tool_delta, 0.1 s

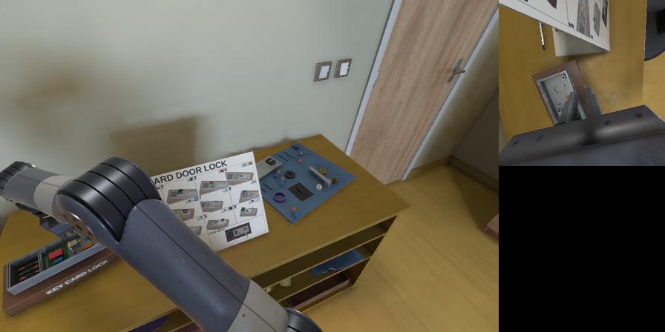R -443 558 387, 16 98 13, 58 2 -82, 18. Base. Camera 734, 0 64 77, 100 0 0

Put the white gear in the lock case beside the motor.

R534538478499499504500 B500500500
